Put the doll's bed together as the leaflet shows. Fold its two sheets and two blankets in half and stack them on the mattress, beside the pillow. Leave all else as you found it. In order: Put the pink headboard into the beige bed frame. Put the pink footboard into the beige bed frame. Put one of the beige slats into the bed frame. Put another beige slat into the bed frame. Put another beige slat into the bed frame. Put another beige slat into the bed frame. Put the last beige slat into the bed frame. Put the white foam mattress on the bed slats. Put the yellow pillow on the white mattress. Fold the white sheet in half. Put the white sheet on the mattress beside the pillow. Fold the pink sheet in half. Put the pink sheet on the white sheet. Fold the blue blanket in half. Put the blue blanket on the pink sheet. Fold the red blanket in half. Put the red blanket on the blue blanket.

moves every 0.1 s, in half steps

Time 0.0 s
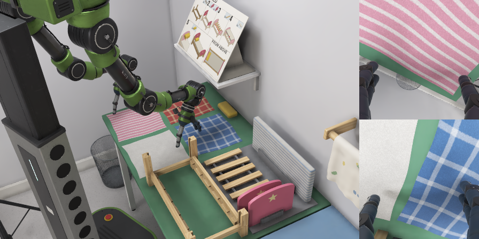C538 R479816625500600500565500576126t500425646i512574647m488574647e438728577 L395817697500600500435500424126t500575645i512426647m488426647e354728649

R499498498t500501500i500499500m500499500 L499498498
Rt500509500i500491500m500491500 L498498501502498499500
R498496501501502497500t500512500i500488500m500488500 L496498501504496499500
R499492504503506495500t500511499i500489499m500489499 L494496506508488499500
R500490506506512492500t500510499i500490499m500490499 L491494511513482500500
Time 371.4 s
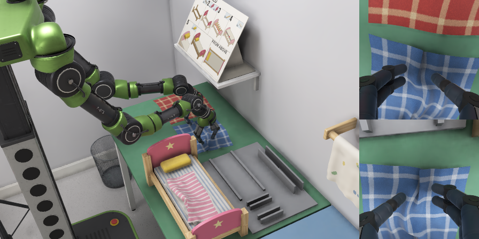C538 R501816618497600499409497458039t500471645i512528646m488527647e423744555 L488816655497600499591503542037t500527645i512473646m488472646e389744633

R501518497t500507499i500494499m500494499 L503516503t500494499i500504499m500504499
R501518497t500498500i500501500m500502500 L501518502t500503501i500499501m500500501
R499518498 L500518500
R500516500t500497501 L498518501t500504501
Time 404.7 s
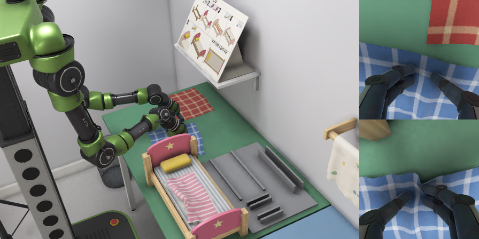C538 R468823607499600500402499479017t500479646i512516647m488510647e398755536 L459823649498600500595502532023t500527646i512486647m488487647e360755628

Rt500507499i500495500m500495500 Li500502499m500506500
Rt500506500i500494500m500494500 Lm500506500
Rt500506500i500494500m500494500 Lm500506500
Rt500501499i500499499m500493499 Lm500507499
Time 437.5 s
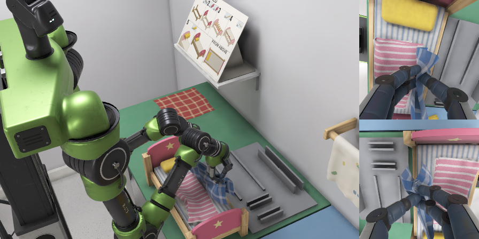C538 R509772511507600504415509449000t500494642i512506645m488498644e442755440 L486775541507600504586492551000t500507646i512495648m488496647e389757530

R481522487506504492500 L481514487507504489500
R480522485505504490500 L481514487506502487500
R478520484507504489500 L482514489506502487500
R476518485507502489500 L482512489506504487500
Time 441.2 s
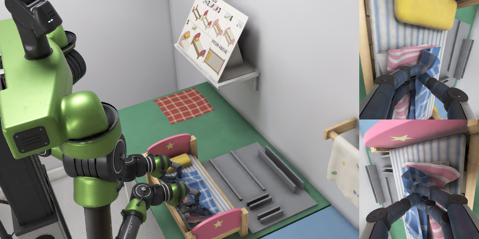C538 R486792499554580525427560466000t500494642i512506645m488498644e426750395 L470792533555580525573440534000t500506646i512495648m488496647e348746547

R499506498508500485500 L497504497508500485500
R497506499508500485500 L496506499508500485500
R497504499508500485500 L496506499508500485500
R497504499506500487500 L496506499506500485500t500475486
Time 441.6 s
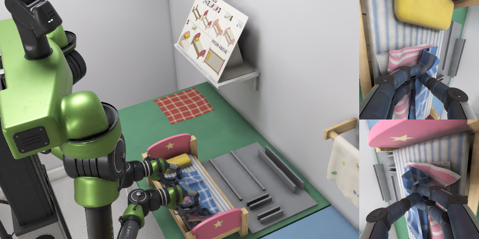C538 R486793499561574528433567469000t500494642i512506645m488498644e428750393 L469792533561574529567432531000t500506646i512495648m488496647e348745550

R497502499506500487500 L497504499506500487500
L497502499505502490500
R498502501502500493500
hold
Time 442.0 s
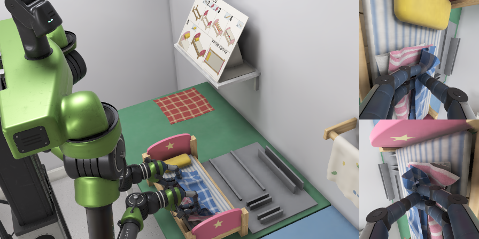C538 R486793499565570530436571470000t500494642i512506645m488498644e429749393 L469793533565570530563428529000t500506646i512495648m488495647e349745552

L499500498
hold
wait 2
R502498499 L500498500
Rt500510495i500490495m500494496 L503498501t500480489i500517491m500515492
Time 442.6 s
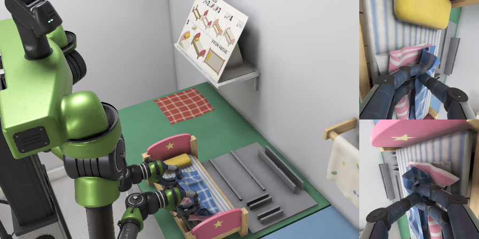C538 R486793499565570530437572470000t500494642i512506645m488498644e429749393 L469793533565570530563428529000t500506646i512495648m488495647e349745552

R504496501t500499500i500500499m500506500 L503496501t500496496i500502496m500501497
R504494501t500493503i500506501m500514502 L505494503t500501499i500499498m500498499
R504494501t500486504i500512502m500515502 L505492503t500512500i500489499m500489500
R505494503t500489504i500509502m500516503 L505492503t500508501i500494500m500494500
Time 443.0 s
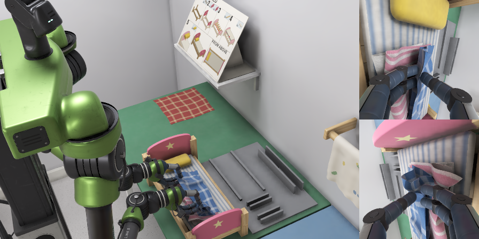C538 R487793499565570530437572470011t500484645i512514646m488511646e429749393 L470792533565570530563428529006t500512645i512489646m488489646e349745551

R505492503t500490501i500510500m500514501 L505494503t500513501i500488500m500488500
R505492503t500497500i500504500m500506501 L505494503t500504500i500495500m500495500
R503492503t500496499i500505500m500505500 L504494501t500507500i500492500m500492500
R503494501t500498500 L503494501t500504500
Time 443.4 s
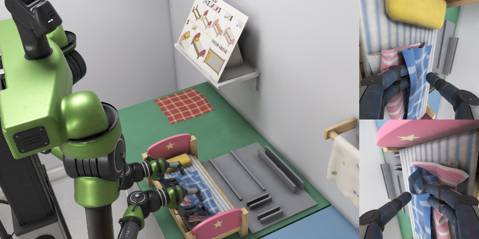C538 R487792499565570530437572470025t500478645i512521647m488521647e428750394 L471791533565570530563428529023t500521645i512480646m488480646e349745550

R503496501i500502500 L503494501
hold
hold
R500498500
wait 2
R499498498501500502500t500494500i500506500m500506500 L497498499t500506500i500494500m500494500
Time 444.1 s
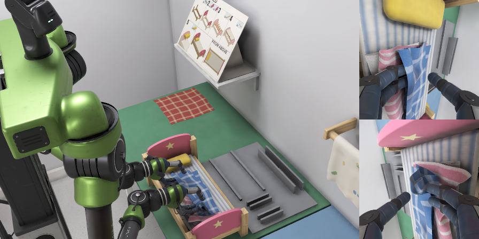C538 R488791500565570530437572470028t500477646i512522647m488522646e428750394 L471790534565570530563428529028t500523646i512478646m488478646e348745550

R497496497 L497496497499498503500
R492494494498500507500 L494494496496498508500
R489490493497500509500 L492490494495498510500
R489488493494500513500 L491490492492500515500
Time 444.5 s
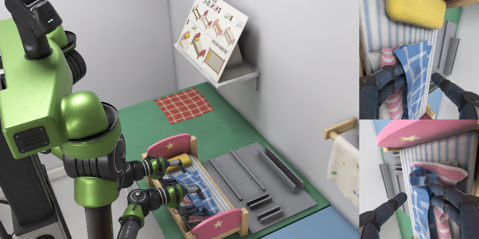C538 R487790499563572529435569470039t500471646i512527647m488528647e428749393 L470790533563572529565431530039t500529646i512472647m488472647e349745550

R493486492493500517500 L494488489491500518500
R496486493492500520500 L499488490490500520500
R501486496490500522500 L503488491489500523500
R504486499490500522500 L507488489489502523500
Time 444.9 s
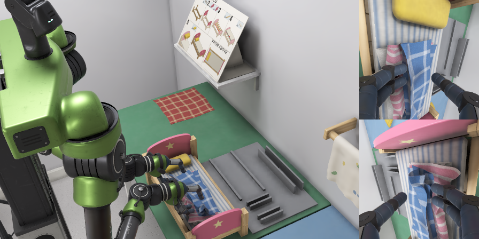C538 R486788498555580526428561467040t500471646i512528647m488528647e426749393 L470788532554580525573440534040t500529646i512472647m488472647e349746548

R506486500489500523500 L510488491489502523500
R508488499489500523500 L510488491489500523500
R508488499489500523500 L508490493489500523500
R508488497489500523500 L508492493489500523500
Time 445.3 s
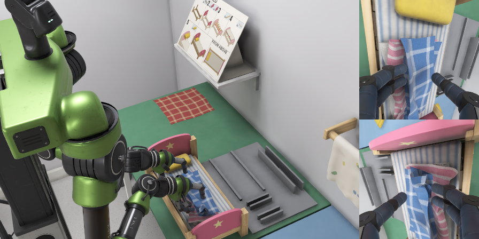C538 R487787497544588520420548464040t500471646i512528647m488528647e424751397 L471786530543588520580453537040t500529646i512472647m488472647e353748543

R508490499489500523500 L508492493490500522500
R508490499489500523500 L511492494490500522500
R511494501489500525500 L511494494489500523500
R511494501489500525500 L511496496489500523500
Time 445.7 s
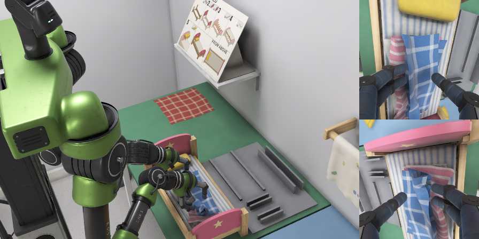C538 R488785497531594514415535461040t500471646i512528647m488528647e423753404 L472786529531594514585466540040t500529646i512472647m488472647e358751539

R513496502490500522500 L511496496489500523500
R513496502490500522500 L514498498489500525500
R513498502489500523500 L512498498489500525500
R513498502489500523500 L512498498489500523500
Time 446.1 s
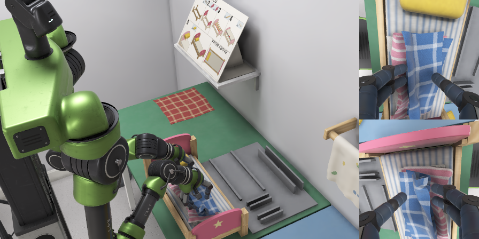C538 R490785497518598509411520460040t500471646i512528647m488528647e424755412 L474785528518598508589481542040t500529646i512472647m488472647e367754534

R513498500489498523500 L512498498490500522500
R511498501489500525500 L512498498490500522500
R511498501489500525500 L514498498489500523500
R511498503489500523500 L511498496489500523500
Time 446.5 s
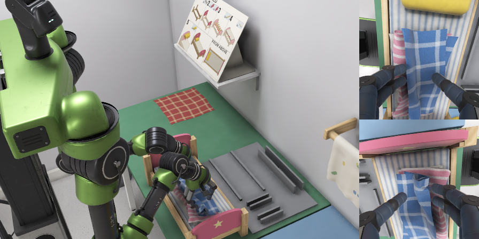C538 R492785498504600503409505459040t500471646i512528647m488528647e428756420 L476785528505600502590495542040t500529646i512472647m488472647e376756531

R511498503489500523500 L511498496489500523500
R511498501490500520500 L509498497490500522500
R509498501492500520500 L510500499492500520500
R506498500494500515500 L508498497494500515500
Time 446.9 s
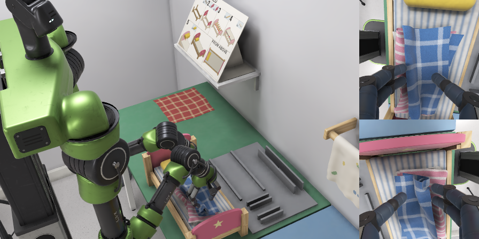C538 R494785498492600497409491459040t500471646i512528647m488528647e432757428 L478785527492600496590509542040t500529646i512472647m488472647e386756530

R504498501495500510500 L504498499495500510500
R502498499
hold
hold
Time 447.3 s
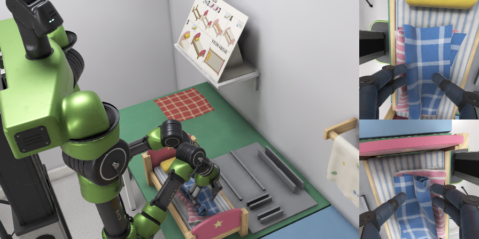C538 R495785498487599495410486459040t500471646i512528647m488528647e435756430 L479785527487599494590514542040t500529646i512472647m488472647e389757530

hold
R497500499t500497500i500503500m500503500
R496502499t500496500i500504500m500504500
R493506498t500494500i500506500m500505500 L498498501501500497500
R491510497499500503500t500497500i500503500m500503500 L497496503
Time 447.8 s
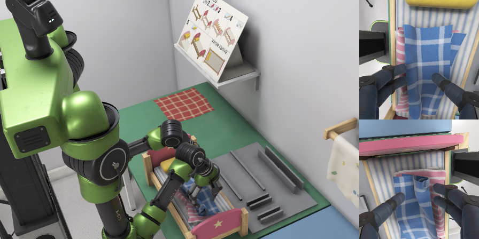C538 R494785498487599495410486459047t500467646i512531647m488531647e434756430 L479785527488599494590514542040t500529646i512472647m488472647e389757530

R489514497t500495500i500506500m500506500 L495494504
R486516496i500504500m500504500 L494494506501502497500
R486518496t500496500i500504500m500504500 L494494506
R485518494498500501500t500497500 L494494506501500497500
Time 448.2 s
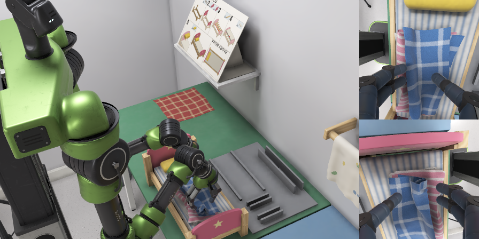C538 R492788497486599494410485459056t500463646i512536647m488536647e433757429 L478785528489599495590512541040t500529646i512472647m488472647e387757530

R484518495i500502500m500502500 L496494506501500497500
R484516495 L496494506501500497500
R482514496 L494496506501500497500
R481510494 L494496506501500497500
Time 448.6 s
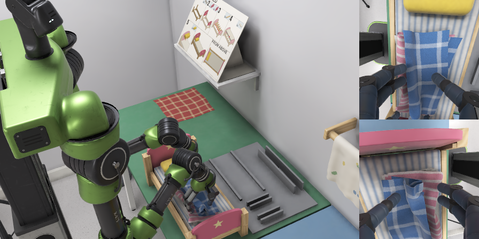C538 R490791497486599493410484459060t500461646i512538647m488538646e432756427 L478784529490599495590511541040t500529646i512472647m488472647e386756530

R480506490 L494496506501500497500
R479504488 L494494506501500497500
R477502489 L496494506503500497500
R478502490 L496494506
